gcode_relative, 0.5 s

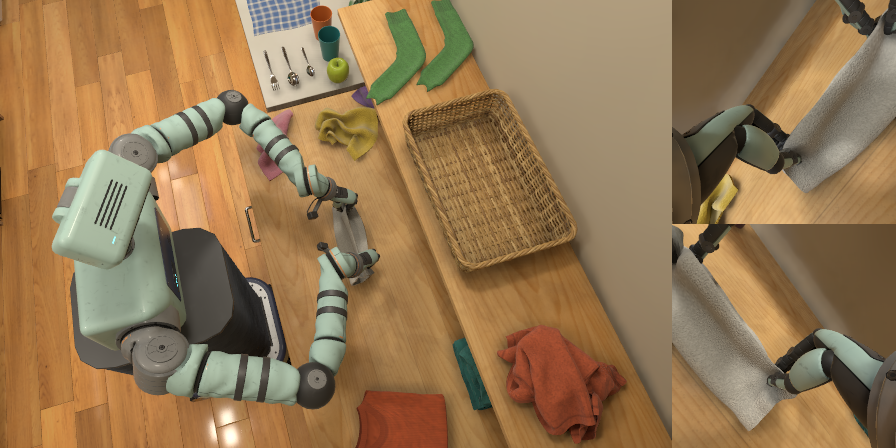R 550 -75 856, 0 0 -100, 98 18 0, 3, tips 14 27 105, 18 42 106, 7 43 106. L 548 107 852, -1 0 -100, -98 17 1, 4, tips 13 -24 105, 18 -40 105, 4 -40 106. Base. Camera 399 -444 2130, 8 37 -93, 96 -28 -4

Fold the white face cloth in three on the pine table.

T1 G91 G1 X-4.1 Y-0.1 Z32.8 A1.2 B-7.2 C1.0 S0.0
T2 G91 G1 X-4.2 Y-0.3 Z35.9 A-1.6 B-7.3 C-1.5 S0.0
